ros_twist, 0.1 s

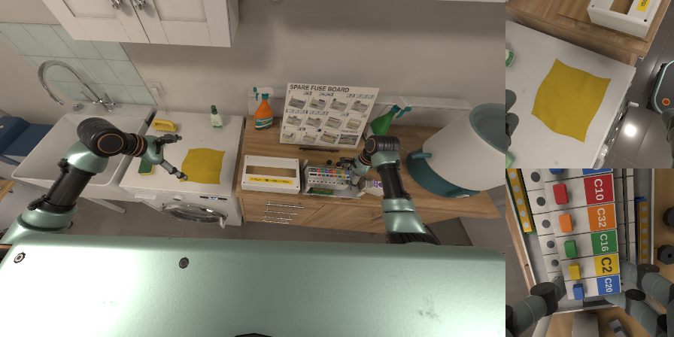R 468 -414 81, 2 -2 -100, 99 -14 2, 34, tips 0 -26 144, 12 30 146, -12 20 145. L 438 270 256, 35 -32 -88, -92 -32 -25, 126, tips 0 75 145, 12 -74 147, -12 -74 147. Base. Camera 117 2 760, 49 1 -87, 3 -100 0

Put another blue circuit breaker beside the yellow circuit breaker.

right_twist: {linear: {x: 0.000, y: 0.001, z: 0.023}, angular: {x: 0.00, y: 0.00, z: 0.00}}
right_gripper: {position: 0.019}
right_thumb: {thumb_x: 0.000, thumb_y: -0.012, thumb_z: 0.005}
right_index: {index_x: 0.000, index_y: 0.000, index_z: 0.000}
right_middle: {middle_x: 0.000, middle_y: 0.012, middle_z: 0.005}
left_twist: {linear: {x: -0.001, y: -0.003, z: 0.001}, angular: {x: 0.00, y: 0.00, z: 0.00}}
left_gripper: {position: 0.126}
left_thumb: {thumb_x: 0.000, thumb_y: 0.000, thumb_z: 0.000}
left_index: {index_x: 0.000, index_y: 0.000, index_z: 0.000}
left_middle: {middle_x: 0.000, middle_y: 0.000, middle_z: 0.000}
cmd_vel: {linear: {x: 0.000, y: 0.000}, angular: {z: 0.00}}
